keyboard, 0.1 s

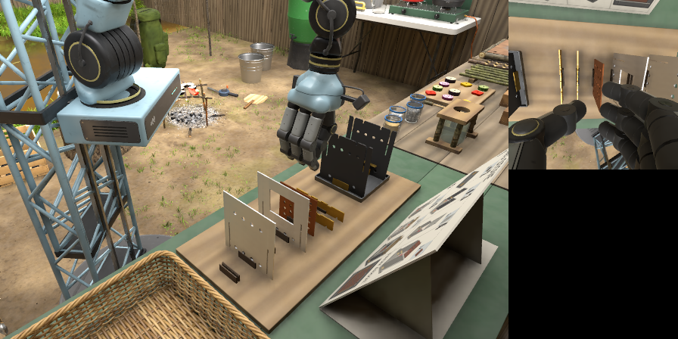R 120 406 683, -8 99 -9, -70 -12 -70, 17, tips 0 -22 176, 30 20 178, 0 19 178, -30 19 178. Camera 610, 0 55 84, 100 -1 0

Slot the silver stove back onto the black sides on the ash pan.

> a19 f1 s20
